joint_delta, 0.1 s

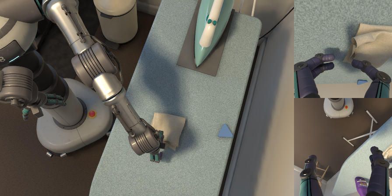R joints 140 -5 55 95 -34 -61 -22, 273 42 1101, 0 0 -100, 0 100 0, 83, tips 0 -50 96, 8 49 97, -8 49 97. L joints 96 3 -11 43 -6 -47 -39, 465 283 913, 8 27 -96, -78 62 11, 24, tips 0 18 84, 8 -17 85, -8 -18 85. Torso joints 407. Camera 583 182 1843, -29 14 -95, 44 90 0

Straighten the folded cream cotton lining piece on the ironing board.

L569559549609521531427501t500500501i500500500m500500500
